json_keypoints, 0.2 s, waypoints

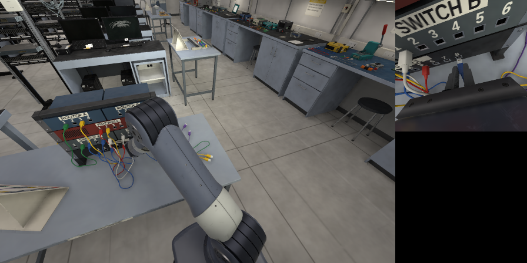R 647 231 92, 71 -1 -71, -1 -100 0, 13. Base. Head -20 45. Camera 18 127 753, 66 -24 -71, -34 -94 0
{"arm": {"points": [562.4, 232.0, 177.2, 647.2, 247.9, 92.1, 647.0, 214.7, 92.2]}, "base": [0.0, 0.0, 0.000], "head": [-0.351, 0.785]}

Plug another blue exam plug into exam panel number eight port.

{"arm": {"points": [566.9, 231.5, 177.1, 651.7, 240.9, 92.1, 651.6, 220.8, 92.2]}, "base": [0.0, -0.1, 0.000]}
